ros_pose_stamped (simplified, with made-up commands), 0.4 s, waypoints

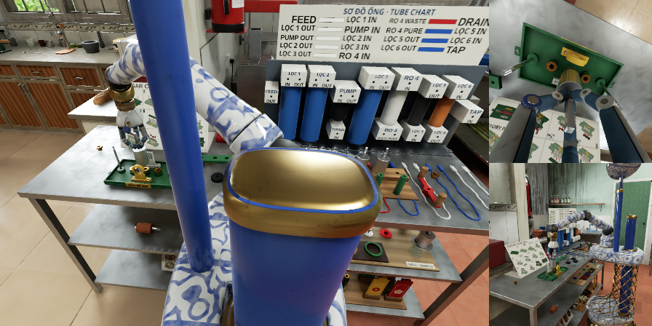R 403 514 148, 4 3 -100, 16 99 3, 6, tips 0 -12 146, 9 5 146, -10 5 146. Base. Camera -346 33 649, 80 8 -59, 10 -99 0
pose: {position: {x: 0.4028, y: 0.5142, z: 0.1483}, orientation: {x: 0.083, y: 0.996, z: 0.014, w: 0.016}}
gripper: {position: 0.0056}
thumb: {thumb_x: 0.0000, thumb_y: -0.0117, thumb_z: 0.1456}
index: {index_x: 0.0088, index_y: 0.0048, index_z: 0.1460}
middle: {middle_x: -0.0095, middle_y: 0.0048, middle_z: 0.1461}
base: {forward: 0.0000, left: 0.0000, turn_left: 0.000}

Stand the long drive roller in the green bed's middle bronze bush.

pose: {position: {x: 0.3997, y: 0.5107, z: 0.1409}, orientation: {x: 0.067, y: 0.998, z: 0.014, w: 0.016}}
gripper: {position: 0.0120}
thumb: {thumb_x: 0.0000, thumb_y: 0.0073, thumb_z: 0.1338}
index: {index_x: -0.0154, index_y: -0.0088, index_z: 0.1278}
middle: {middle_x: 0.0146, middle_y: -0.0093, middle_z: 0.1267}
base: {forward: 0.0005, left: 0.0004, turn_left: 0.000}
